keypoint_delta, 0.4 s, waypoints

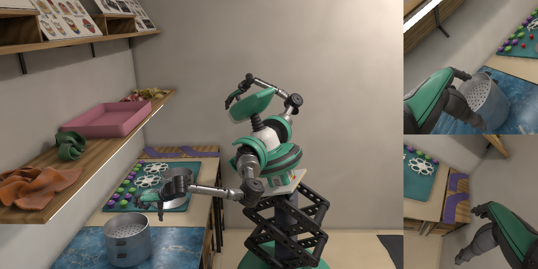R 174 541 2154, -1 100 1, -86 -1 51, 96, tips 15 -12 123, 21 106 124, 4 106 125, -13 107 122, -28 104 102. L -265 689 1180, -32 93 17, 82 36 -45, 96, tips 15 12 123, 23 -102 126, 6 -106 125, -10 -40 66, -22 -39 60. Base. Camera 885, -2 31 95, 100 8 0

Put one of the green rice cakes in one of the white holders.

R500500500 L500500500t500500500i500496498m500500501r500500500l501500500 B509489445
